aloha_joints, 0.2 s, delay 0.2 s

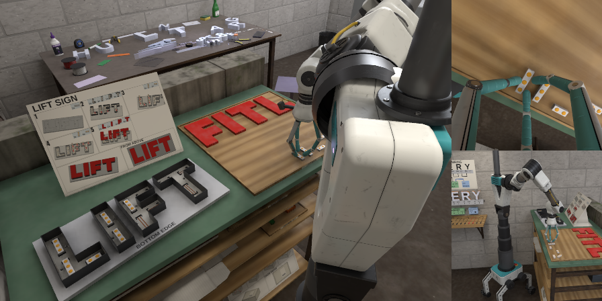R joints 45 126 -99 121 -89 37 -60, 94 -533 886, 0 0 -100, -63 -78 -1, 21, tips 0 -17 200, 15 8 199, -15 8 200. Torso joints 433. Base. Camera 98 352 1549, 23 -76 -60, -96 -27 -3
[0.781, 2.206, -1.729, 2.112, -1.550, 0.638, -1.040, 0.12, 0.000, -0.017, 0.200, 0.015, 0.008, 0.199, -0.015, 0.008, 0.200, 0.433, 0.000, 0.000, 0.000]

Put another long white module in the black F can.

[0.779, 2.199, -1.733, 2.111, -1.558, 0.632, -1.031, 0.10, 0.000, -0.014, 0.200, 0.013, 0.007, 0.199, -0.012, 0.006, 0.200, 0.433, 0.000, 0.000, 0.000]
